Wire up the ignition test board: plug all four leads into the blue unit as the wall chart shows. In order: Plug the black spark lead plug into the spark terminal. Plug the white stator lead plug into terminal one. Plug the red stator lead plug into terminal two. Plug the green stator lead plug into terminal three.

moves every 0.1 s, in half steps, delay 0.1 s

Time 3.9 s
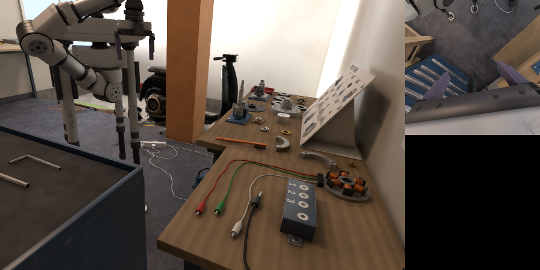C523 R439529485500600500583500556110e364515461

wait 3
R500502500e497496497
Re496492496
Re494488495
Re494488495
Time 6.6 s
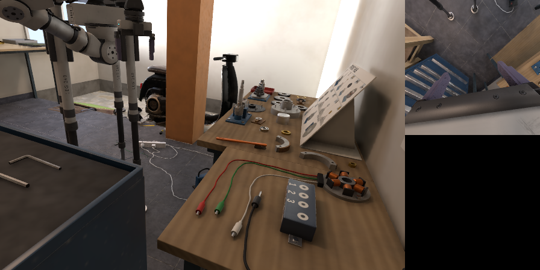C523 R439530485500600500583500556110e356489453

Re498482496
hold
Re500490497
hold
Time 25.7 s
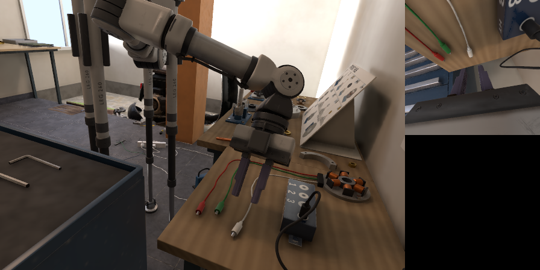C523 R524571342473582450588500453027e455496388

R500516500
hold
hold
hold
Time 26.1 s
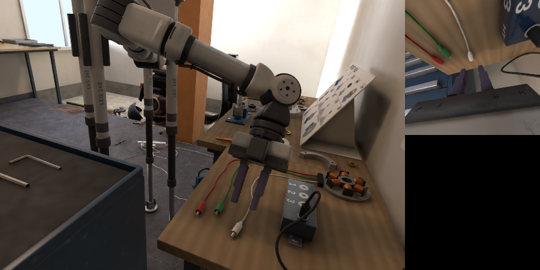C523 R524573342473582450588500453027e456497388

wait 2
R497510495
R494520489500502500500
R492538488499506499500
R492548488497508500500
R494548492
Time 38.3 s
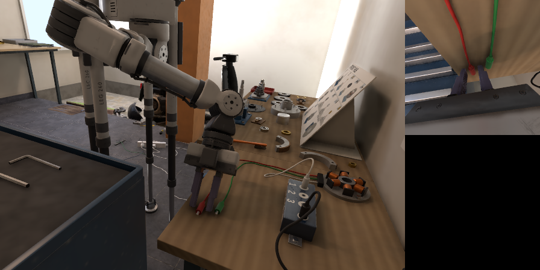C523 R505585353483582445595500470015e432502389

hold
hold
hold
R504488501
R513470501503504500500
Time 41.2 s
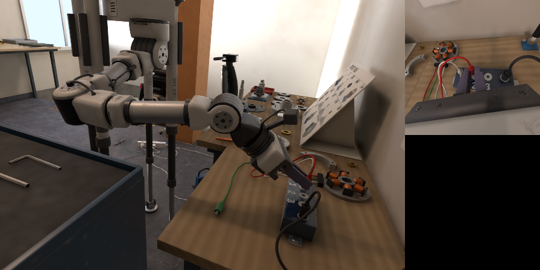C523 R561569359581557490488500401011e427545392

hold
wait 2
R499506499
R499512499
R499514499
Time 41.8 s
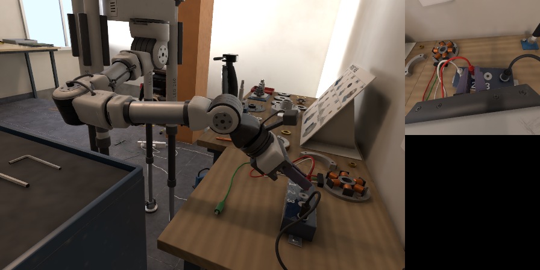C523 R560570359581558490488500401011e427545392

R499510499
R499510499
R500512500
R500520500
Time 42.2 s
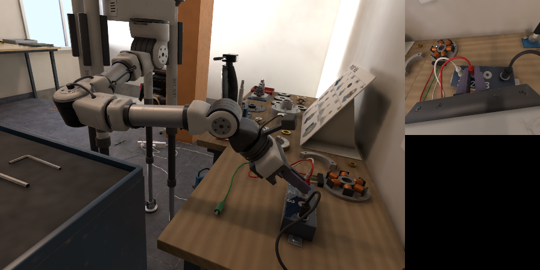C523 R560572359582557490488500401011e427546392

R500526500
R500528500
R500530500
R500530500
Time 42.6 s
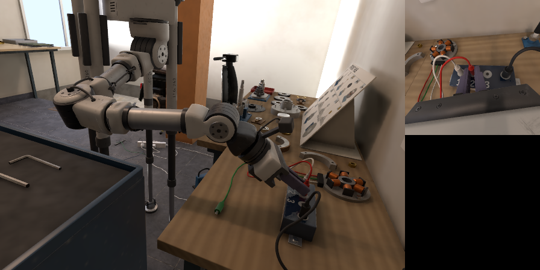C523 R560573359583555490488499401011e426548393

hold
hold
R500514500
R500506500
R500500500
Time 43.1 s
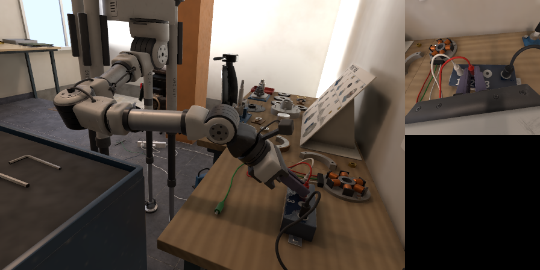C523 R560574358582556490488500401011e426548393

R500496500
hold
hold
hold
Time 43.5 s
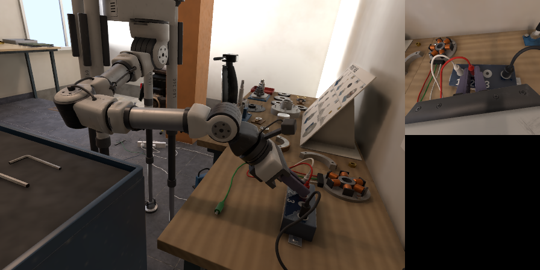C523 R560574358581558490488500401011e427547392

R500498500500500500510
hold
hold
hold
hold
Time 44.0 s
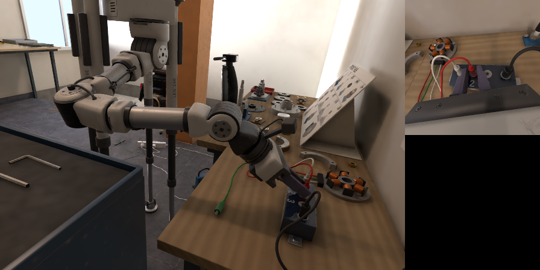C523 R560573358581558490488500401021e427547392

hold
R492490501
R480478501500498503500
R465468501501492517500
R452466503502484534500
R446470501502476549500
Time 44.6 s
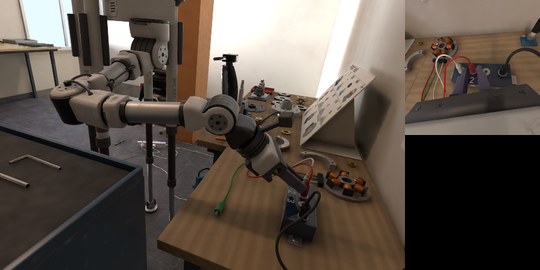C523 R555569359577564493492500400021e425538391

R448478499502470558505
R453486499500466561500
R454490497494464561500
R454492497490462560500
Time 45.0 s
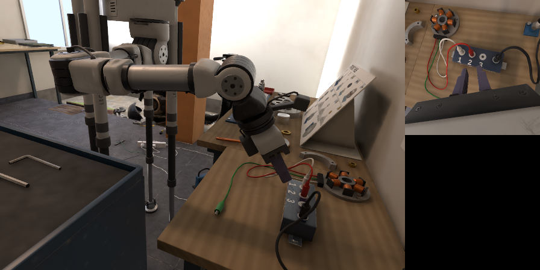C523 R545565358546589506513500401021e435520386

R456494498487460558500
R457496497484458555500
R457496497478456552500
R457496497475454550500
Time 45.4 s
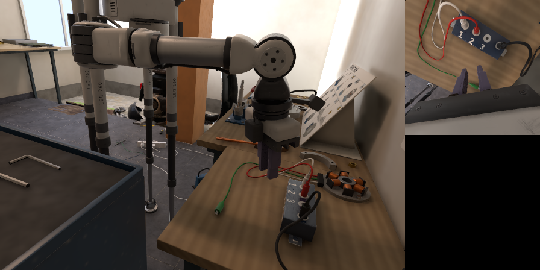C523 R536564358507600503541500409026e448507386

R456496496473452546500
R454496494470452540500
R453498496468450536500
R450504496468448530500
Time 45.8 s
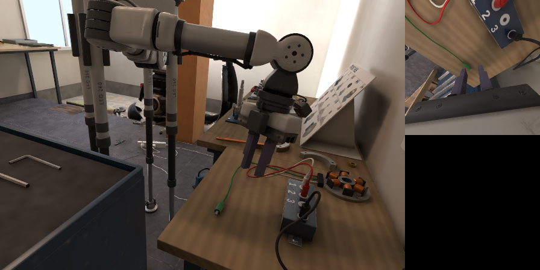C523 R527563357479596479570499428026e451497388

R452512497468448525500
R457524497471456517500
R470534498478466513500
R483540498489480506500
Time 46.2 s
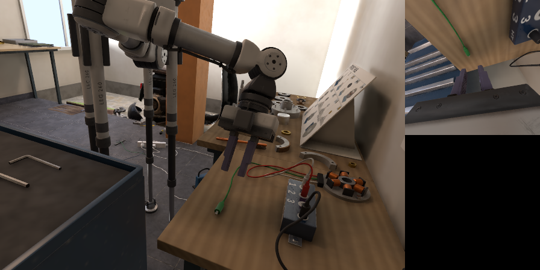C523 R518566356477584451590499456026e444493390

R494538500
R499528501500500500500
R500516500
hold
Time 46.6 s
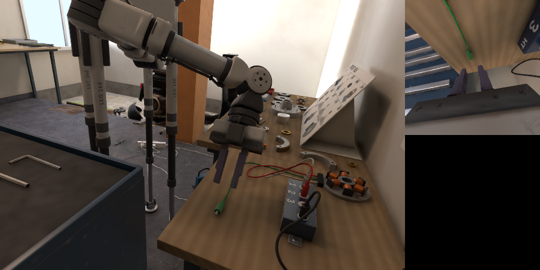C523 R516573356478582447592500461026e444495389

hold
hold
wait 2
R498508496
R494520492
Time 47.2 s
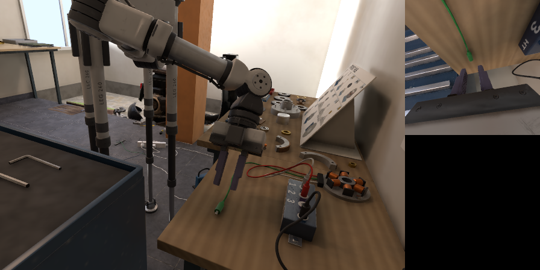C523 R516574356478582447592500461026e444495389

R491538489
R492548491
R497546495
R500534497
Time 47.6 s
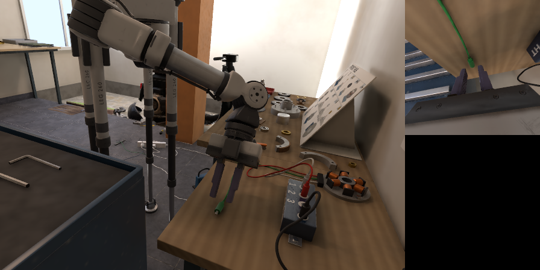C523 R515582354478582447592500461026e444500387

R500522500
R500512500
hold
hold
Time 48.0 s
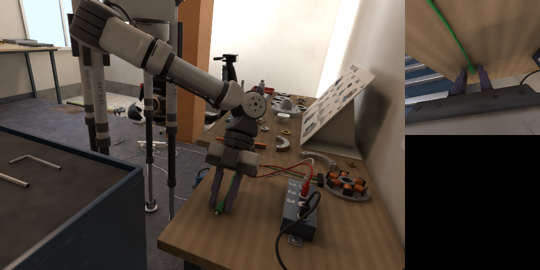C523 R515585354478582447592500461026e445502387

R500500500500500500474
hold
hold
hold
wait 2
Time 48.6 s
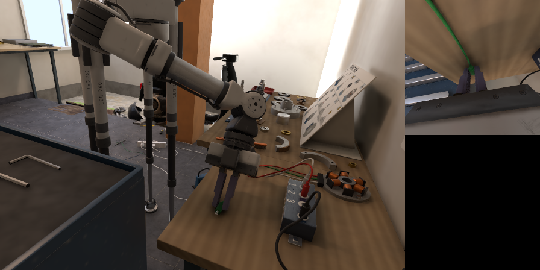C523 R515585354478582447592500461011e445502387

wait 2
R504486498e500500500
R510470498501504501500
R517452499510518495500
R523442499521534489500
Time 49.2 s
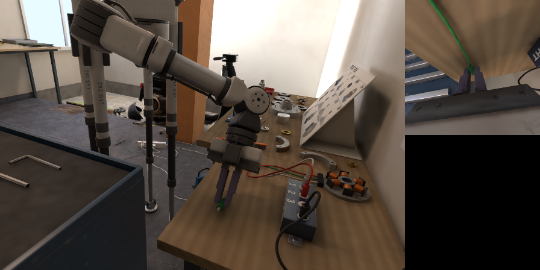C523 R517580354476583450590500456011e446500387

R527440497528546480500
R530446497532552475500
R531456498533552468500
R534462498532552464500
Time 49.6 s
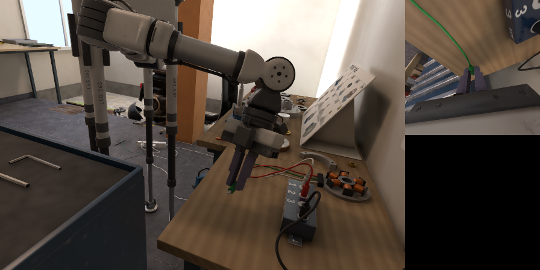C523 R523569353479595479570500428011e448501387

R535470496530550460500
R540474498528548456500
R542482497525546450500
R544486496521546446500
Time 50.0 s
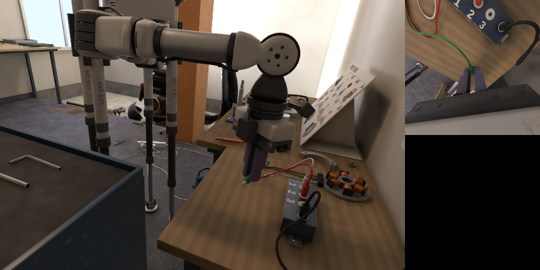C523 R531563353506600502541500409011e443508386

R545490497518542444500
R545494497513540442500
R548500497510538440500
R552502495506536439500
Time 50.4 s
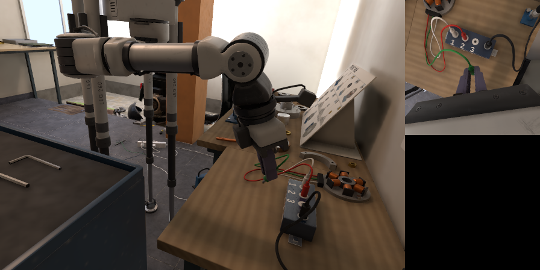C523 R540562352546589506512500401011e431520387

R558504495502534438500
R559506496498530439500
R559512496497522452500
R556520496497514468500
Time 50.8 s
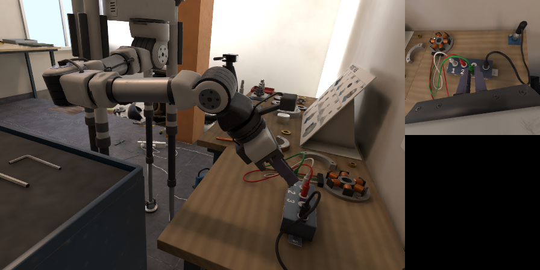C523 R552563351577563493491500400011e424537391

R542528497498508485500
R523532499
R508524499
R501516501
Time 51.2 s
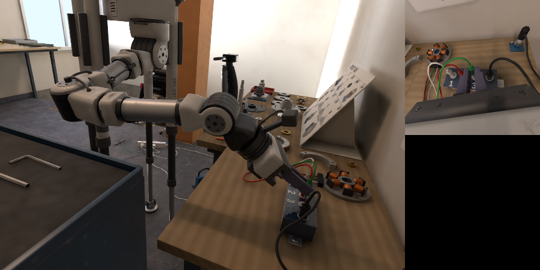C523 R558568351581557490488500401011e426543391

hold
R500502500
hold
hold
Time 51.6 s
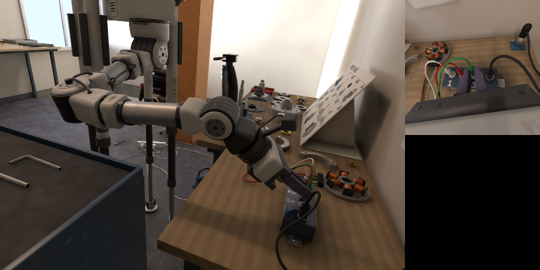C523 R558569351581558490488500401011e427543391

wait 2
R499506501
R497512500
R499512499
R500510500
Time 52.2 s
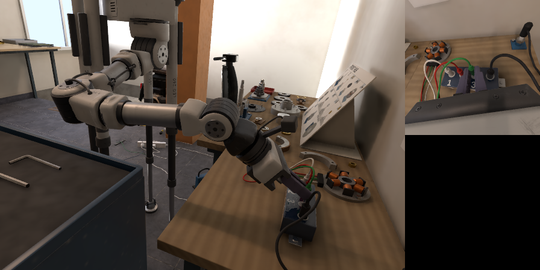C523 R557570351581558490488500401011e426544392

R501510501
R500512500e502516504
R500518500e502518504
R500524500
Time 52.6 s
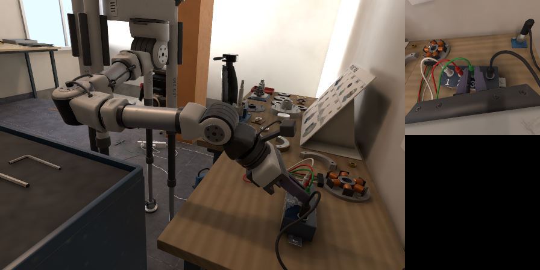C523 R557572351581557490488500401011e427547392

R500526500
R500526500
R500522500
hold
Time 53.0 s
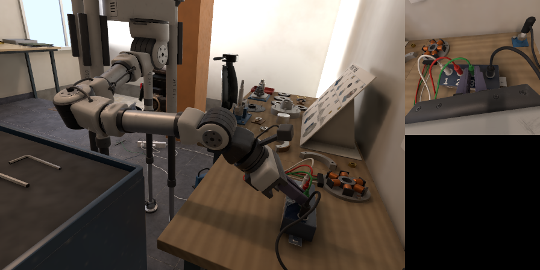C523 R557573351582556489488499401011e426548393

hold
R500514500
R500506500
R500500500
R500496500
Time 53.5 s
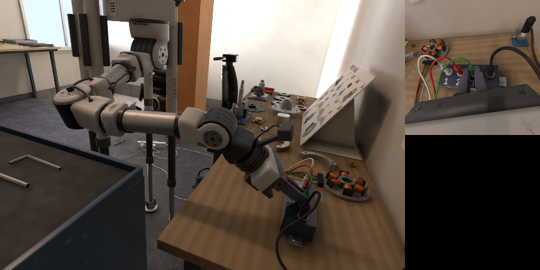C523 R557573351582557490488500401011e426547393

hold
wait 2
R500498500499500499510
hold
hold
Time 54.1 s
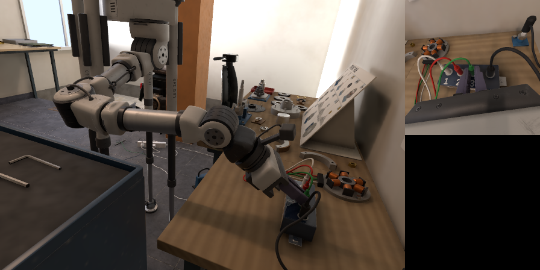C523 R557573351581558490488499401011e427547392

R500498500501500499500
hold
hold
hold
